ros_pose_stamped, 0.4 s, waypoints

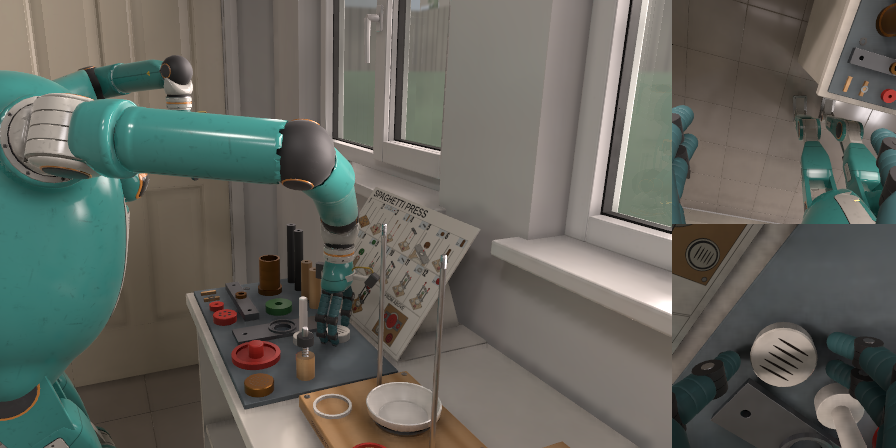R 475 -264 31, 0 1 -100, -84 -54 -1, 64, tips 0 -41 145, 12 40 147, -12 40 147. L 358 234 288, 0 0 -100, 0 -100 0, 126, tips 0 75 145, 12 -74 147, -12 -74 147. Base. Camera -101 -1084 521, 55 79 -27, 82 -57 1
right_pose: {position: {x: 0.4755, y: -0.2645, z: 0.0309}, orientation: {x: -0.878, y: 0.478, z: 0.004, w: 0.005}}
right_gripper: {position: 0.0639}
right_thumb: {thumb_x: 0.0000, thumb_y: -0.0415, thumb_z: 0.1452}
right_index: {index_x: 0.0115, index_y: 0.0395, index_z: 0.1465}
right_middle: {middle_x: -0.0115, middle_y: 0.0396, middle_z: 0.1468}
left_pose: {position: {x: 0.3576, y: 0.2343, z: 0.2876}, orientation: {x: 1.000, y: 0.001, z: 0.000, w: 0.002}}
left_gripper: {position: 0.1261}
left_thumb: {thumb_x: 0.0000, thumb_y: 0.0751, thumb_z: 0.1454}
left_index: {index_x: 0.0115, index_y: -0.0741, index_z: 0.1465}
left_middle: {middle_x: -0.0115, middle_y: -0.0741, middle_z: 0.1465}
base: {forward: 0.0000, left: 0.0000, turn_left: 0.000}

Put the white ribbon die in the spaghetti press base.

right_pose: {position: {x: 0.4755, y: -0.2645, z: 0.0311}, orientation: {x: -0.880, y: 0.476, z: 0.006, w: 0.001}}
right_gripper: {position: 0.0469}
right_thumb: {thumb_x: 0.0000, thumb_y: -0.0324, thumb_z: 0.1452}
right_index: {index_x: 0.0115, index_y: 0.0306, index_z: 0.1466}
right_middle: {middle_x: -0.0115, middle_y: 0.0307, middle_z: 0.1468}
left_pose: {position: {x: 0.3575, y: 0.2343, z: 0.2870}, orientation: {x: 1.000, y: 0.001, z: 0.000, w: 0.002}}
base: {forward: -0.0007, left: 0.0004, turn_left: 0.000}
